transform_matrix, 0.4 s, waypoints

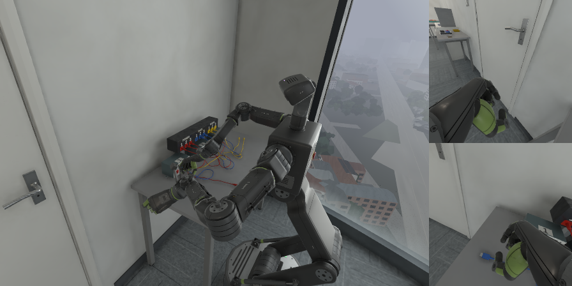R 509 148 879, -3 40 -91, 100 6 0, 11, tips 17 29 106, 18 66 108, 6 43 75, -10 40 66, -21 40 59. L 477 428 911, 60 -22 -77, -34 -94 0, 12, tips 17 -28 106, 18 -66 108, 7 -44 74, -10 -41 66, -21 -39 60. Base. Camera -107 946 1609, 44 -77 -46, -86 -51 5
right matrix: -0.050 0.998 -0.027 0.509 0.913 0.056 0.404 0.148 0.405 -0.004 -0.914 0.879; gripper: 0.011; thumb: 0.017 0.029 0.106; index: 0.018 0.066 0.108; middle: 0.006 0.043 0.075; ring: -0.010 0.040 0.066; little: -0.021 0.040 0.059
left matrix: 0.722 -0.339 0.603 0.477 -0.259 -0.941 -0.219 0.428 0.642 0.001 -0.767 0.911; gripper: 0.012; thumb: 0.017 -0.028 0.106; index: 0.018 -0.066 0.108; middle: 0.007 -0.044 0.074; ring: -0.010 -0.041 0.066; little: -0.021 -0.039 0.060
base: 0.000 0.000 0.000

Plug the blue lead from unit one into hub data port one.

right matrix: -0.101 0.994 -0.045 0.506 0.909 0.111 0.402 0.163 0.405 0.000 -0.914 0.781; thumb: 0.017 0.027 0.106; index: 0.018 0.067 0.108; middle: 0.006 0.044 0.075; little: -0.021 0.039 0.060
left matrix: 0.722 -0.339 0.603 0.477 -0.260 -0.941 -0.219 0.428 0.642 0.001 -0.767 0.911; ring: -0.010 -0.040 0.065
